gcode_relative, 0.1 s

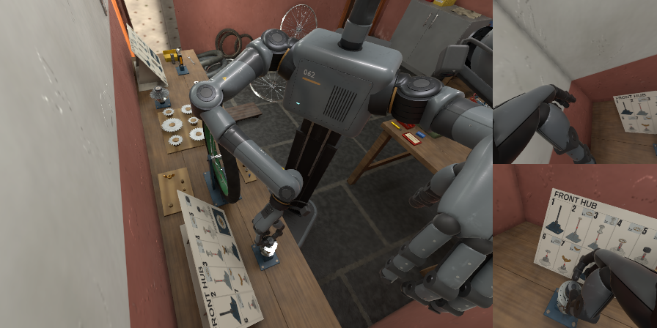R 485 63 158, 12 37 -92, 83 -55 -11, 7, tips 17 29 108, 25 60 109, 6 44 68, -13 41 61. L 560 233 641, 0 0 -100, -100 0 0, 96, tips 17 13 122, 29 -106 123, 6 -107 125, -18 -107 121. Base. Camera 757 111 892, -53 -32 -79, -56 83 5

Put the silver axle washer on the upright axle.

T1 G91 G1 X0.0 Y0.0 Z-2.1 A0.0 B0.0 C0.0 S0.0
